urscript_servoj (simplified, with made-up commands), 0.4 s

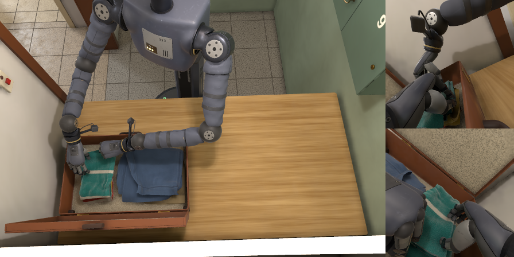R joints 26 25 -27 87 40 -55 -7, 609 -161 90, 10 10 -99, 87 48 14, 50, tips 15 15 124, 21 79 125, 4 79 125, -13 80 121, -28 82 109. L joints 44 17 -81 80 28 -13 30, 514 -134 71, 16 -46 -87, -55 70 -47, 0, tips 16 -37 125, 18 -51 126, 6 -45 63, -10 -42 56, -22 -42 51. Torso joints 798. Base. Camera 693 432 1402, -31 -16 -94, -42 91 -2
right: servoj([0.4480, 0.4291, -0.4696, 1.5134, 0.6897, -0.9627, -0.1161])
right: rq_move(123)
right: set_thumb([0.015, 0.015, 0.124])
right: set_index([0.021, 0.079, 0.125])
right: set_middle([0.004, 0.079, 0.125])
right: set_ring([-0.013, 0.080, 0.121])
right: set_little([-0.028, 0.082, 0.109])
left: servoj([0.7699, 0.2927, -1.4154, 1.4001, 0.4938, -0.2302, 0.5156])
left: rq_move(255)
left: set_thumb([0.016, -0.037, 0.125])
left: set_index([0.018, -0.051, 0.126])
left: set_middle([0.006, -0.045, 0.063])
left: set_ring([-0.010, -0.042, 0.056])
left: set_little([-0.022, -0.042, 0.051])
set_torso([0.798])
set_base([0.000, 0.000, 0.0000])

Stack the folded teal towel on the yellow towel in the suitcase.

right: rq_move(124)
right: set_thumb([0.015, 0.014, 0.124])
right: set_little([-0.027, 0.082, 0.109])
left: servoj([0.7585, 0.3235, -1.4101, 1.4347, 0.4890, -0.2328, 0.5144])
left: set_thumb([0.017, -0.059, 0.117])
left: set_index([0.020, -0.032, 0.118])
left: set_ring([-0.010, -0.044, 0.055])
set_base([0.000, 0.000, -0.0001])
